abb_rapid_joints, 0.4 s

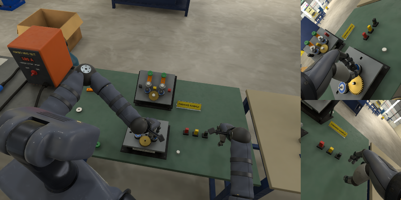R joints 49 50 -36 90 62 -71 3, 620 -322 133, 0 0 -100, 94 34 0, 48, tips 15 15 124, 24 78 126, 6 78 125, -10 40 65, -21 39 59. L joints 99 12 -112 113 52 -77 109, 474 -26 102, 0 1 -100, -100 3 0, 17, tips 26 -29 123, 24 -66 126, 4 -57 124, -10 -43 56, -22 -41 51. Torso joints 722. Base. Camera 12 -259 938, 58 33 -74, 53 -85 4
T_ROB_R: MoveAbsJ [48.7,50.4,-35.7,89.7,61.9,-70.9,2.8], vmax, fine, tool0;
T_ROB_R: g_MoveTo 48.0;
T_ROB_R: Set_thumb [15.3,15.4,124.3];
T_ROB_R: Set_index [24.2,78.4,125.7];
T_ROB_R: Set_middle [6.4,78.4,125.1];
T_ROB_R: Set_ring [-9.8,39.7,65.5];
T_ROB_R: Set_little [-21.4,39.3,59.4];
T_ROB_L: MoveAbsJ [98.6,12.4,-112.3,112.9,52.1,-77.0,108.8], vmax, fine, tool0;
T_ROB_L: g_MoveTo 17.4;
T_ROB_L: Set_thumb [25.7,-29.0,123.5];
T_ROB_L: Set_index [23.9,-66.4,125.9];
T_ROB_L: Set_middle [4.3,-56.5,124.1];
T_ROB_L: Set_ring [-10.0,-43.1,55.8];
T_ROB_L: Set_little [-21.8,-41.4,50.8];
Set_torso [721.8];
Set_base [0.0,0.0,0.0];

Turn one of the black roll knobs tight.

T_ROB_R: MoveAbsJ [48.7,50.3,-35.8,89.8,61.7,-71.0,2.9], vmax, fine, tool0;
T_ROB_R: g_MoveTo 48.4;
T_ROB_R: Set_thumb [15.4,14.7,124.3];
T_ROB_R: Set_index [23.4,78.8,124.8];
T_ROB_R: Set_middle [6.4,78.5,125.0];
T_ROB_R: Set_ring [-9.9,39.9,65.1];
T_ROB_R: Set_little [-21.3,39.2,59.1];
T_ROB_L: MoveAbsJ [98.6,12.5,-112.1,112.9,52.1,-76.5,108.8], vmax, fine, tool0;
T_ROB_L: g_MoveTo 40.4;
T_ROB_L: Set_thumb [16.6,-20.0,124.6];
T_ROB_L: Set_index [23.9,-73.3,125.7];
T_ROB_L: Set_middle [6.1,-78.5,125.3];
T_ROB_L: Set_ring [-9.9,-40.4,63.7];
T_ROB_L: Set_little [-20.9,-39.4,57.5];
Set_base [0.0,0.0,-0.1];
